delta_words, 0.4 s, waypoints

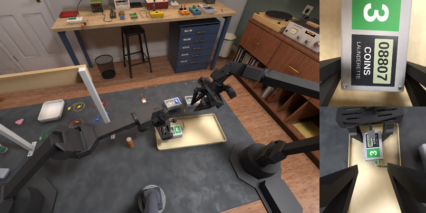R 149 466 395, -47 88 -11, -17 4 98, 36. L 37 641 369, 22 97 5, 17 1 -98, 60. Camera 664, 0 76 65, 100 0 0

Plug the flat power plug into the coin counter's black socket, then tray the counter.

R right 0 tipaway 0 L left 1 down 4 tipaway 0 open 6
